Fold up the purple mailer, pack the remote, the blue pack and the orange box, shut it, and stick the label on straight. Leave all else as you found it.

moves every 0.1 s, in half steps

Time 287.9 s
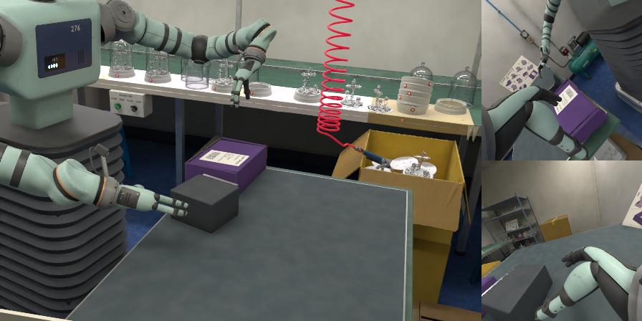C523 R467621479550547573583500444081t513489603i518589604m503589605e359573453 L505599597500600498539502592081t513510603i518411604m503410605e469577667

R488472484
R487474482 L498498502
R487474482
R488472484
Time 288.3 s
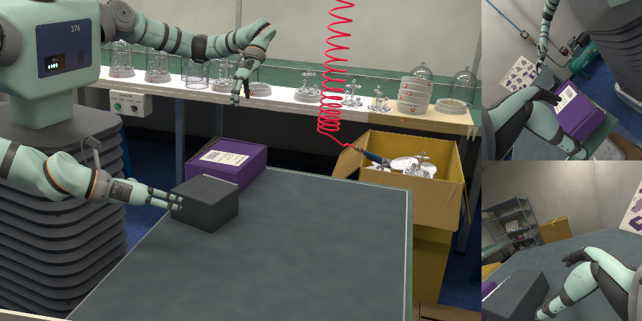C523 R465615475550547573583500444081t513489603i518589604m503589605e356568451 L505599597499600498539502592081t513510603i518411604m503410605e469577668

R488474486
R491482491
R493490495
hold
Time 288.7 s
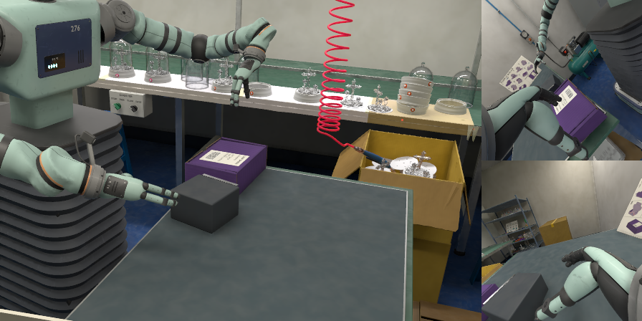C523 R463612473550547573583500444081t513489603i518589604m503589605e355565451 L504599597499600498539502592081t513510603i518411604m503410605e469577668

L498496500
hold
hold
hold
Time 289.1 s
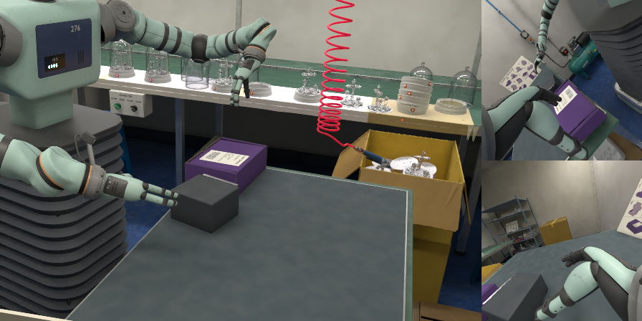C523 R463613473550547573583500444081t513489603i518589604m503589605e355565451 L504599597499600498539502592081t513510603i518411604m503410605e469577668

hold
R498498500
hold
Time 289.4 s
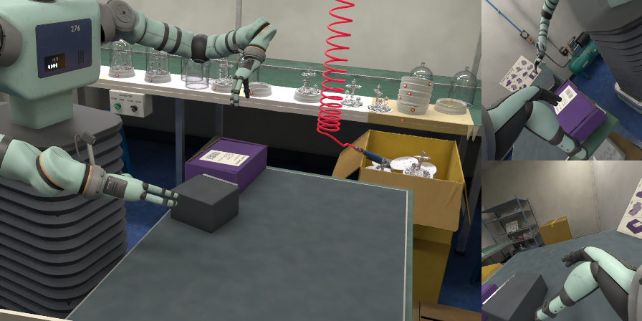C523 R463613473550547573583500444081t513489603i518589604m503589605e355565451 L504599597499600498539502592081t513510603i518411604m503410605e469577668

R498498500
hold
hold
hold
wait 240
done
